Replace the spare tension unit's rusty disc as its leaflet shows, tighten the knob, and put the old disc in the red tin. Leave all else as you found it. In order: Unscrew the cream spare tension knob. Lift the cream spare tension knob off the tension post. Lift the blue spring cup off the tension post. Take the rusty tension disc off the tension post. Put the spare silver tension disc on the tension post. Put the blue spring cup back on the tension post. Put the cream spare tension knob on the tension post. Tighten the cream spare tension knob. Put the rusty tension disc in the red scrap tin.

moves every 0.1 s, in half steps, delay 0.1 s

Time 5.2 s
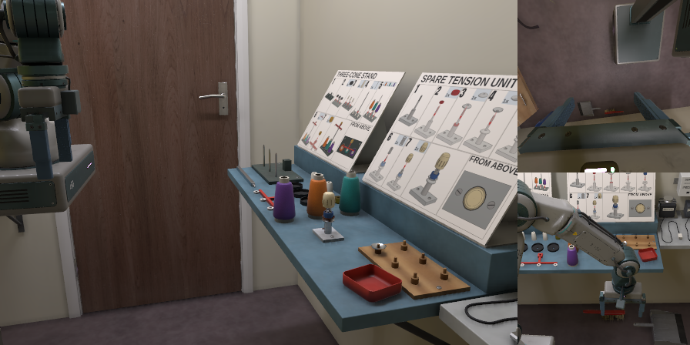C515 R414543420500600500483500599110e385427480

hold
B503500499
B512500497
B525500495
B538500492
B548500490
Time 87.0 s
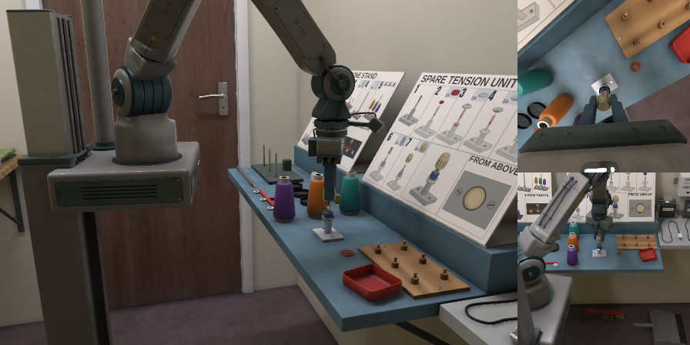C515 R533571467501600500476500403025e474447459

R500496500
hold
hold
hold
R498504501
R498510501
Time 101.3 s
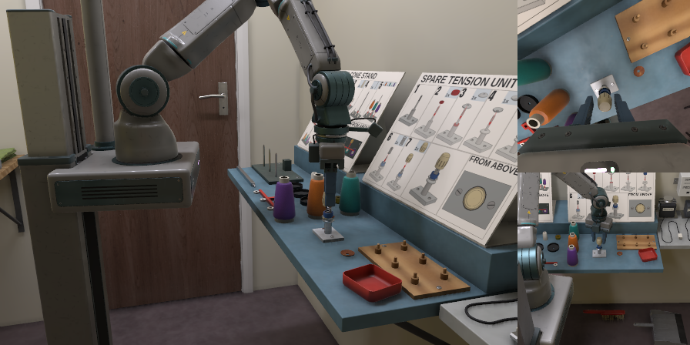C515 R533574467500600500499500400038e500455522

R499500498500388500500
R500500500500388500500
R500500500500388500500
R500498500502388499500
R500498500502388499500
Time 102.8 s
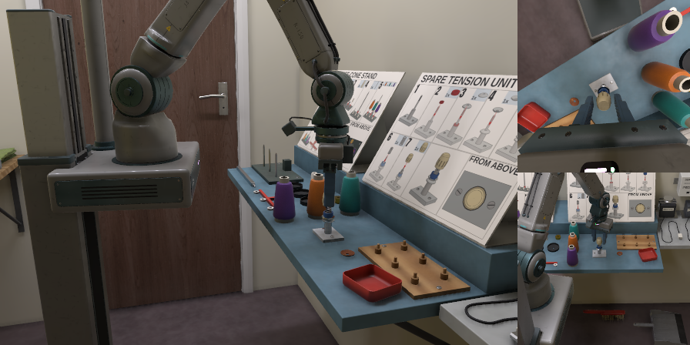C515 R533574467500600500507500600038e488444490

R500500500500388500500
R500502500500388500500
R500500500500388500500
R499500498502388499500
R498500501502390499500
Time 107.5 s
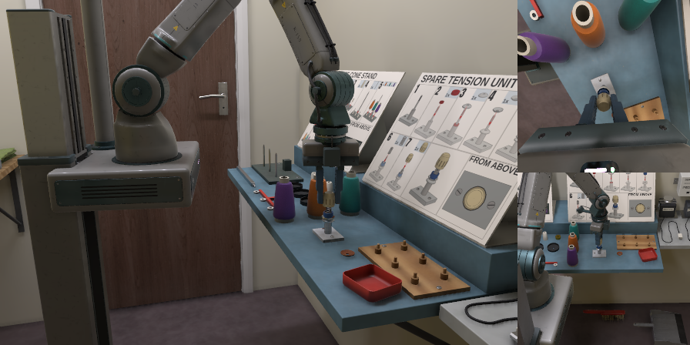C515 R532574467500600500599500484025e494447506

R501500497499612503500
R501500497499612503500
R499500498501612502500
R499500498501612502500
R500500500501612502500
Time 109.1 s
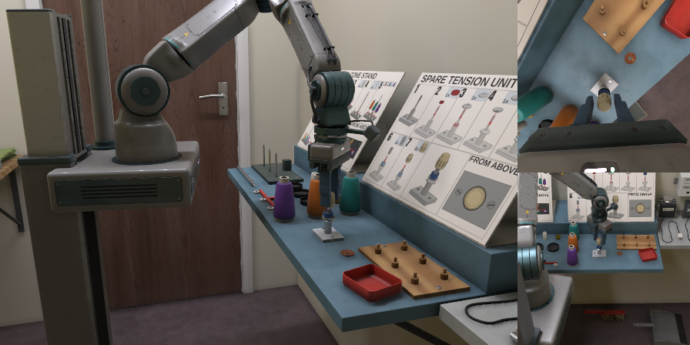C515 R533574467500600500450500414038e501458526

R497500499500492500500
R497500499500456500500
R500500500500414500500
R500500500500392500500
R500500500500388500500
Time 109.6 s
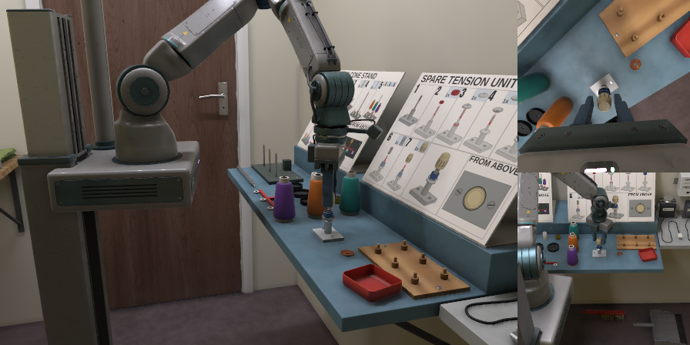C515 R533575467500600500479500402038e500456523

R500498500500388500500
R500498500500388500500
R500500500500388500500
R499500498502386499500
R499500498502386499500
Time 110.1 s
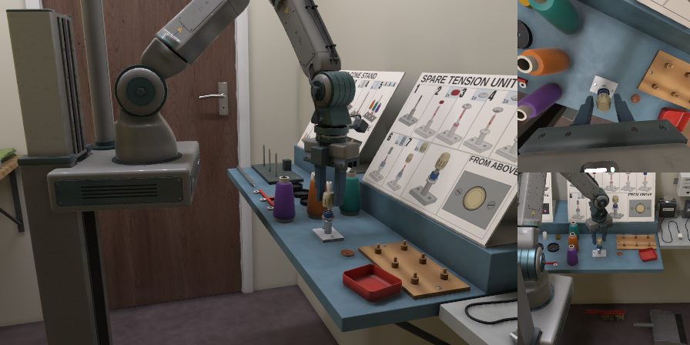C515 R533575467500600499572500431038e496450512

R500500500500388500500
R499500503500388500500
R500498500500388500500
R499500498500388500500
R500500500500388500500e486494467
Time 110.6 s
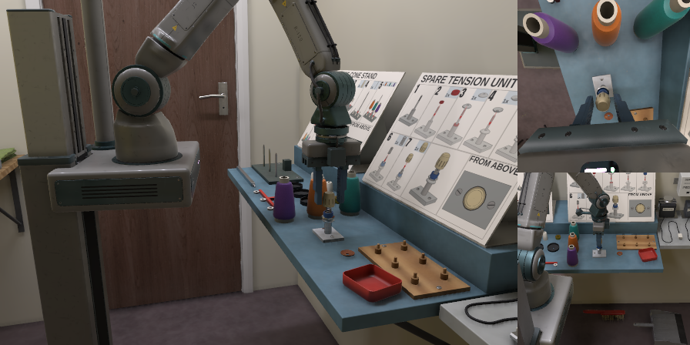C515 R533574467500600500596500527038e492446501

R500500500502388499500
R500500500502390499500
R499500498500390500500
R500500500500388500500
R500498500500388500500
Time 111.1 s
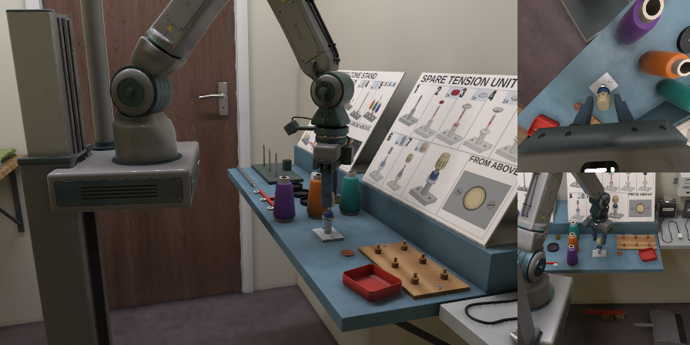C515 R533575467500600500528500596038e488444491

R500498500500388500500
R500500500500388500500
R500500500500388500500
R500500500502388499500
R498500501502388499500
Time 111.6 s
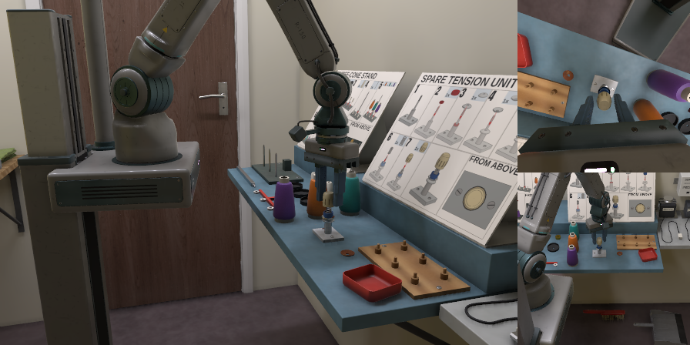C515 R533575467500600500432500573038e485444481

R499500498500388500500
R500500500500388500500
R500500500500388500500
R497500499502388499500
R500500500502390499500
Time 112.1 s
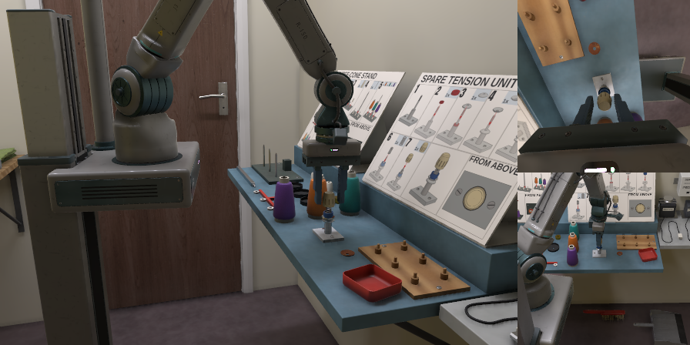C515 R533575467500600500402500479038e481445471

R500500500500390500500
R500502500500388500500e489510468
R500500500502394499500
R500500500502434499500
R500500500499476498500
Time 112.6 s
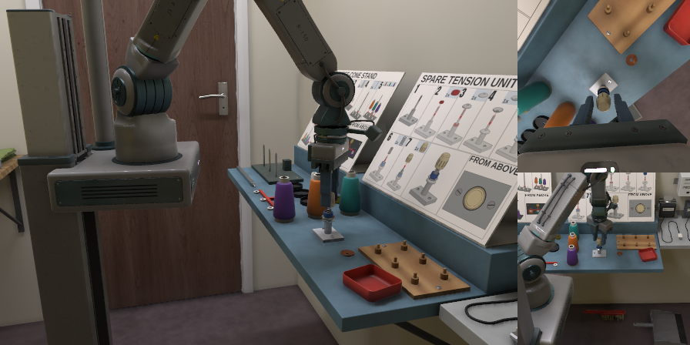C515 R533575467500600500465500406038e477448461

hold
R501500502500500500462
hold
hold
hold
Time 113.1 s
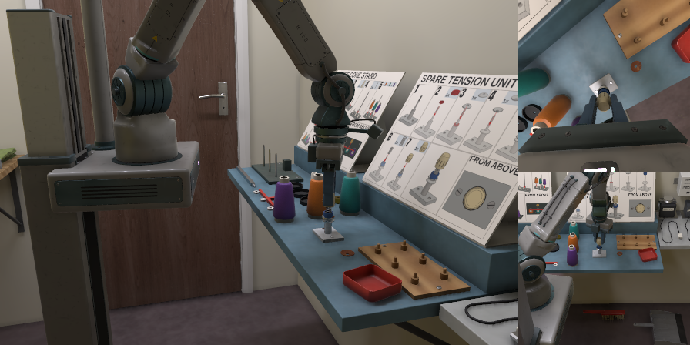C515 R533575467500600500475500403024e477448460

hold
hold
R500500500500544500500
R500500500500586500500
R500500500500606500500
R500500500500606500500
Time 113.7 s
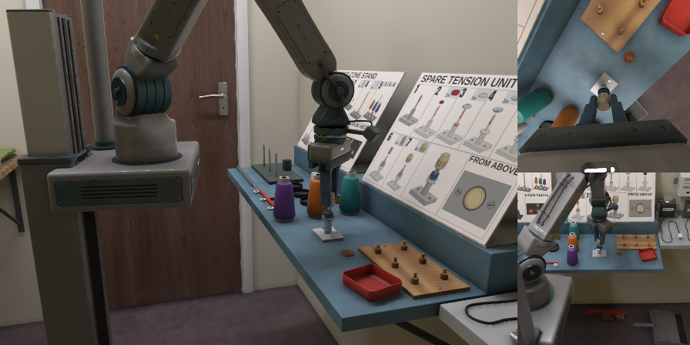C515 R533575467500600500440500420024e478447463

R500500500500606500500
R500500500500606500500
R500500500500608500500
R500500500500608500500
R500500500500606500500
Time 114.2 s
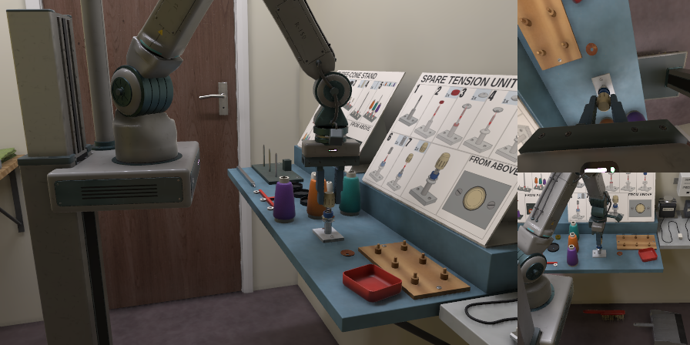C515 R532575467500600500400500506024e482444473

R500500500501606502500
R503500501501606502500
R503500501501606502500
R503500501501606502500
R503500501501606502500
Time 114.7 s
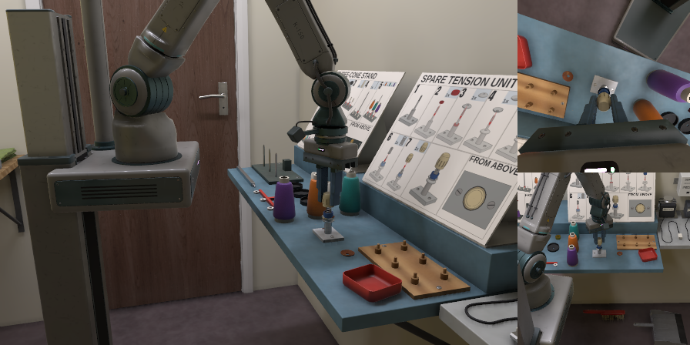C515 R532575467500600500448500586024e485443482

R502500499501606502500
R502500499501606502500
R502500499500606500500
R502500499500608500500
R502500499500608500500
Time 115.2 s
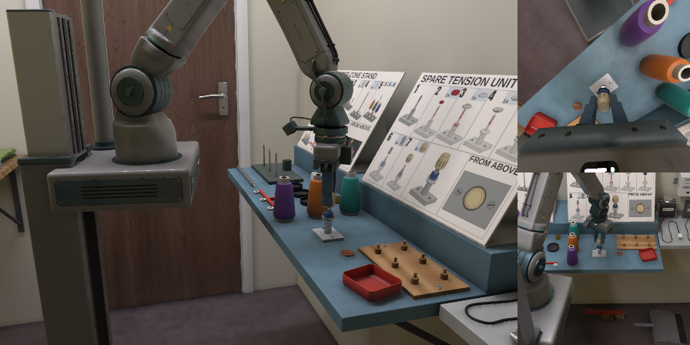C515 R532575467500600500542500591024e488444491

R502500499500606500500
R502500499500606500500
R502500499500606500500
R502500499501606502500
R502500499501606502500e518516544
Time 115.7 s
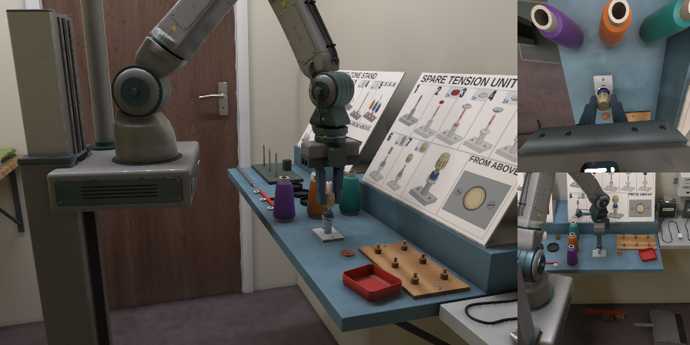C515 R532575467500600500599500516024e492446501

R502500499500606500500
R502500499500606500500
R500500500501606502500
R500500500501608502500
R500500500501608502500
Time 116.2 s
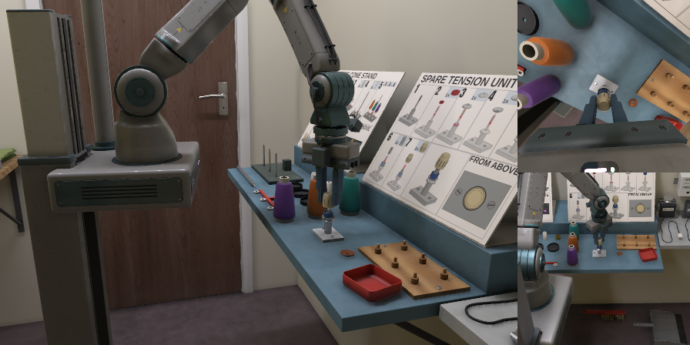C515 R532575467501600500569500428024e496450512

R500500500501606502500
R500500500501606502500
R500500500501600502500
R500500500501566502500
hold
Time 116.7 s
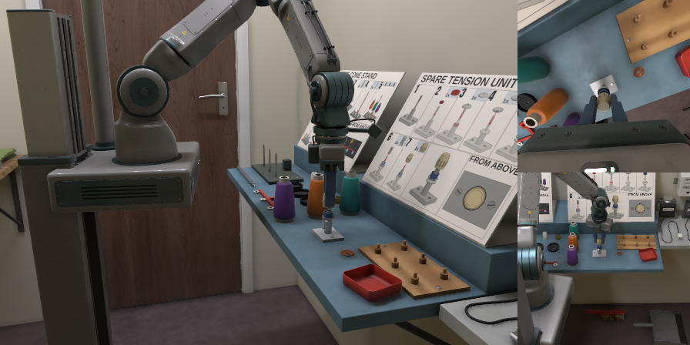C515 R533575467500600500485500401024e500455522

R500500500500506500500
hold
R500500500500502500514
hold
hold
hold
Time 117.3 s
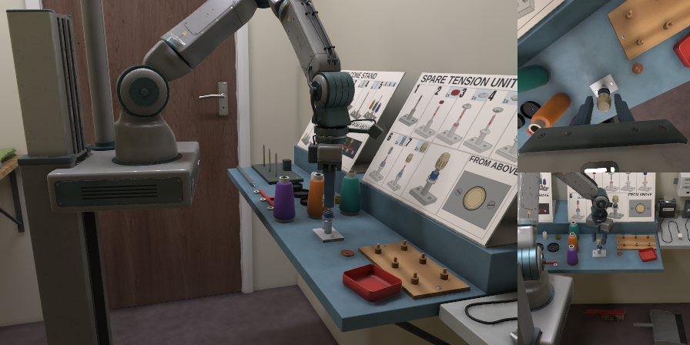C515 R533575467500600500480500402038e500456523

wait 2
R498488501
R498476501
R500462500
R501458497500492500500
R504466488500456500500
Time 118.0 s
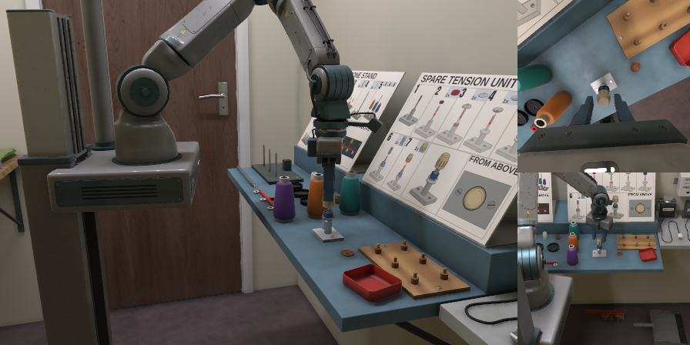C515 R532570467500600500480500402038e498454524

R505482476500416500500
R507494469500394500500
R508500467500390500500e498488449
R508504467500392500500
R508506467500392500500
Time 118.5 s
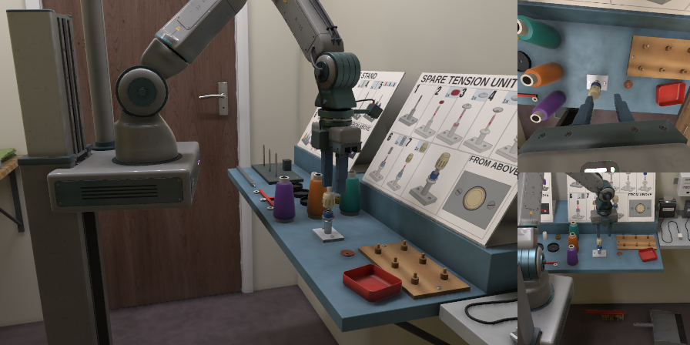C515 R534566461500600500548500412038e495449514

R508510467500390500500
R506512467502390499500
R508516471502390499500
R508518471499390498500
R506520474499392498500
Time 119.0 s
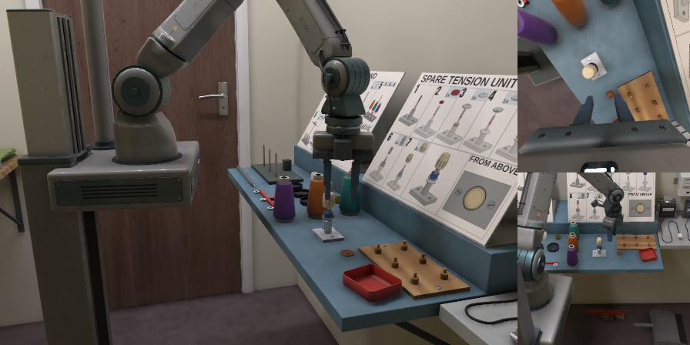C515 R536569453500600500600500493038e494448499

R505522476500392500500
R505526476500390500500
R502528480502390499500
R504530483502392499500
R504532488500392500500
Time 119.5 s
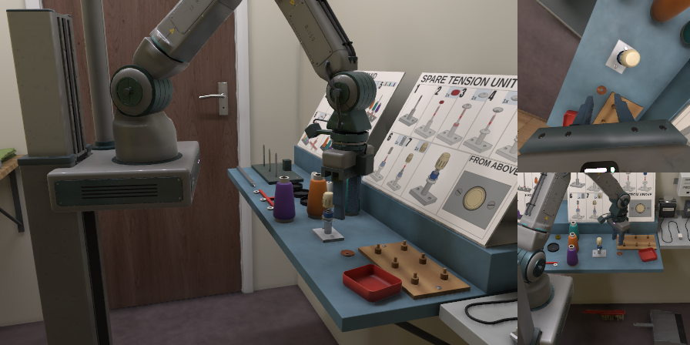C515 R538575446500600500560500580038e494450484

R503534490499390498500
R501532493499398498500
R500534494500436500500
R501534497500476500500
R500532500
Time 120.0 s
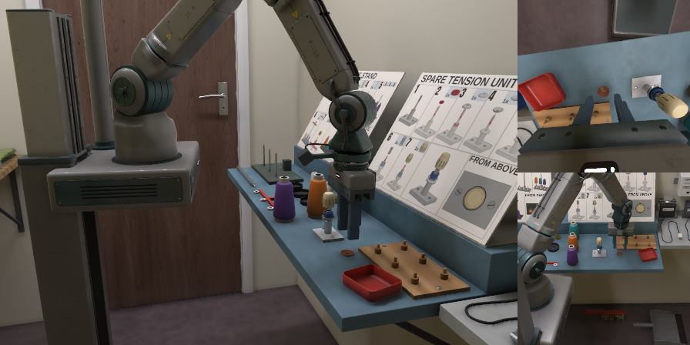C515 R538584444500600500477500597038e493455472

R498528501
R498520501
R500512500
hold
hold
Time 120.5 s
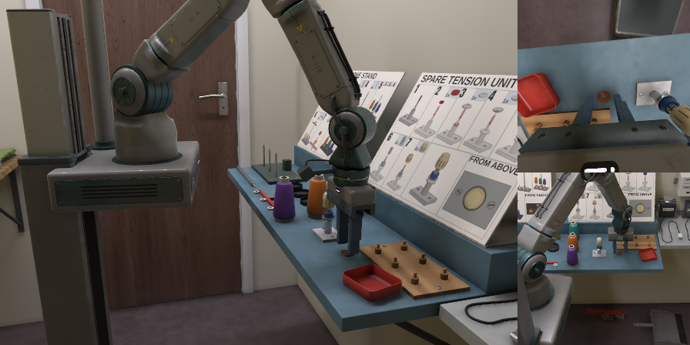C515 R538590444500600500476500597038e496459470

hold
R499508498
R497518499
R497518499
R500510500
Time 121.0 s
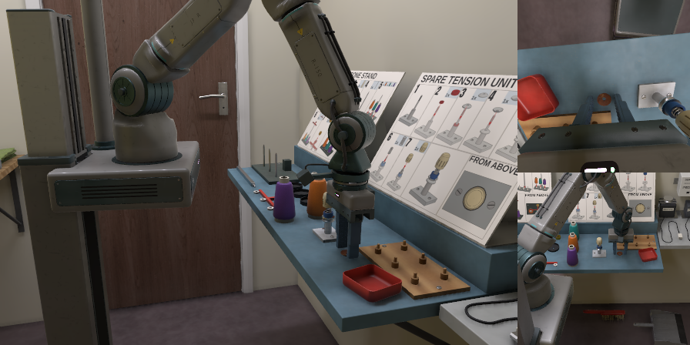C515 R538592443500600500476500597038e497460470

hold
hold
R500500500500498500462
hold
R500500500500500500500
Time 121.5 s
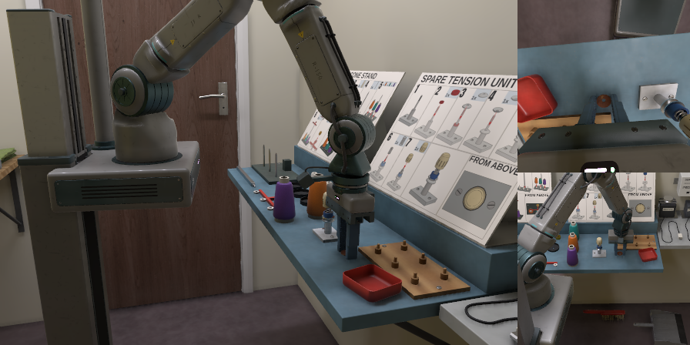C515 R538593443500600500475500597026e497461469

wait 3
R500494500
R500488500
R500484500
R499480498
R501464482500494500500
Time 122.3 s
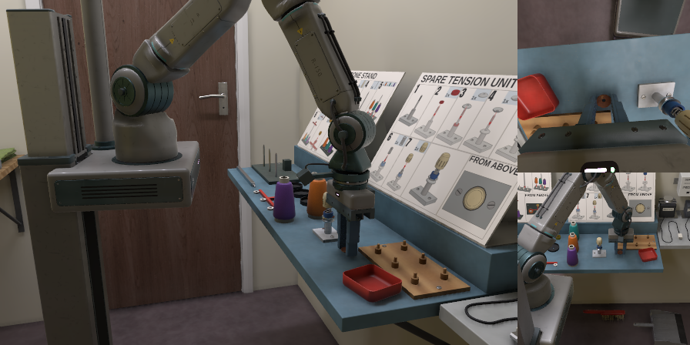C515 R538591443500600500475500597026e496460470

R503450464500490500500
R506448446500488500500
R508458436500488500500
R510468429500488500500
R508476425500488500500
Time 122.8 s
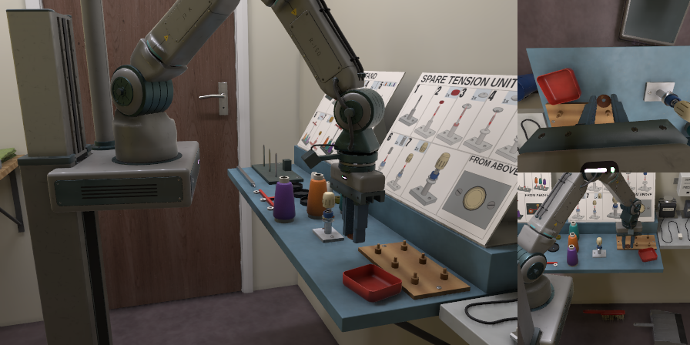C515 R539580433500600500468500595026e491456466

R508486423500488500500
R508494425500488500500
R508510434500488500500
R505524448500488500500
R503532471
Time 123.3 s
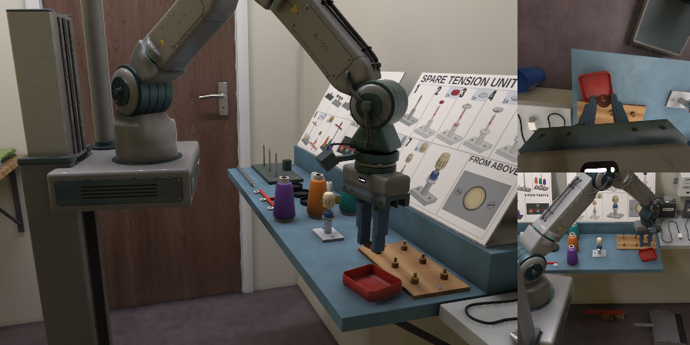C515 R541577414500600500457500590026e489462456

R501528491499498498500
R501520502
R500510500
R500504500
hold
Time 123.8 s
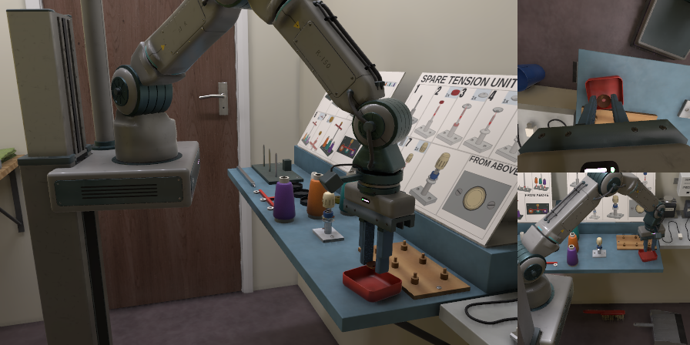C515 R542584410500600500454500589026e490467452

hold
R496510502500498500500
R494520502500496500500
R494526502
R499524503
R501522502
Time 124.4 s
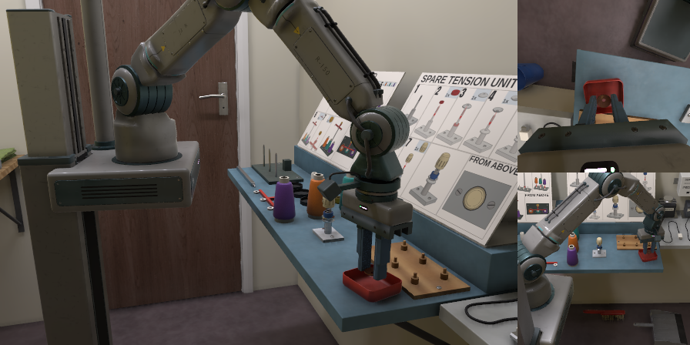C515 R541587411500600500453500588026e491469451

R500522500
R500518500
R500510500
hold
hold
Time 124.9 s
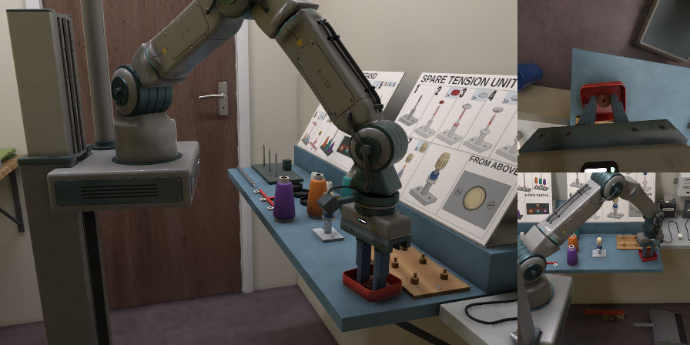C515 R541592411500600500453500588026e492472450

R500500500500500500510
R500500500500500500506
hold
hold
hold
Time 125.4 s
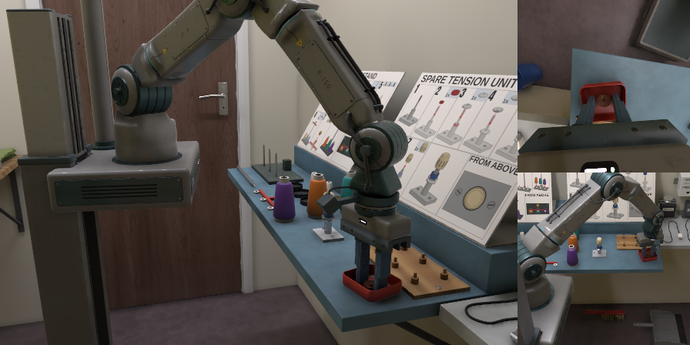C515 R541592411500600500453500588032e492472450

hold
R500488500
R500474500
R500456500e493474516
R500444500
R497438499
R494436496500500500540
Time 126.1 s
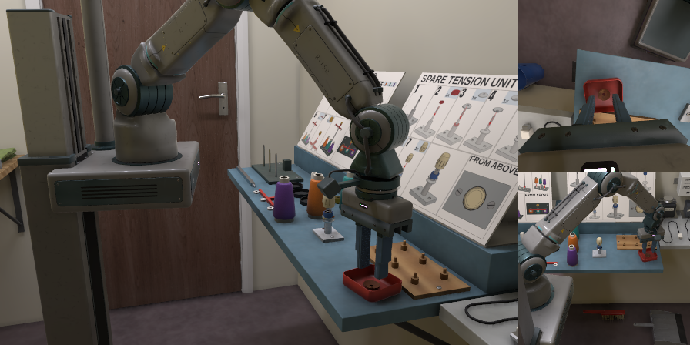C515 R541584411500600500453500588032e491467453

R489436494501500502540
R486438493501500502540
R480442489
R476446488
R478458489
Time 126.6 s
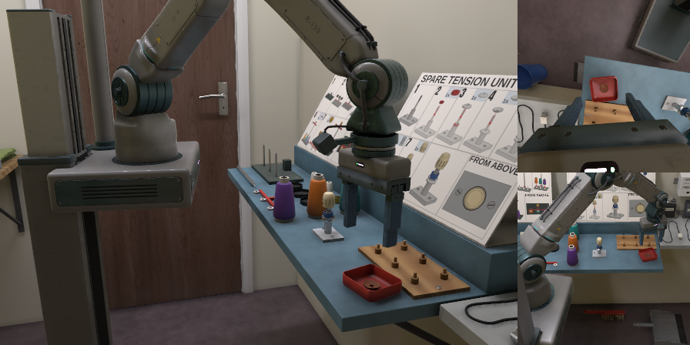C515 R538568409500600500453500588080e485457456

R484470492
R491486495500498500500
hold
R500500500500500500500
hold
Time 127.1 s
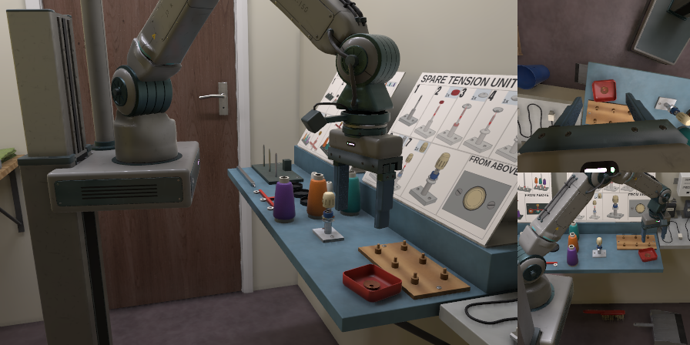C515 R534561407500600500452500588080e481453457

hold
hold
hold
hold
hold
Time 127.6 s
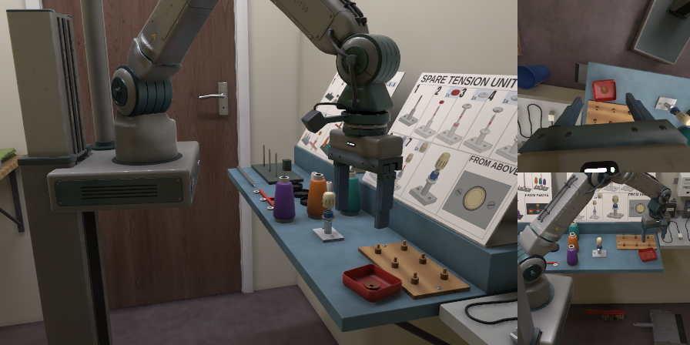C515 R534561407500600500453500588080e481453457

hold
hold
hold
hold
hold
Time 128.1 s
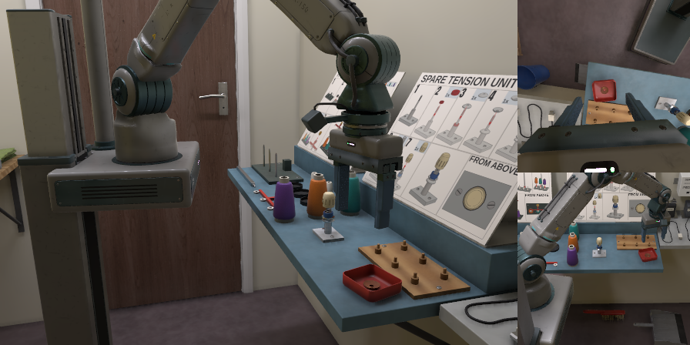C515 R534561407500600500453500588080e481453457

done
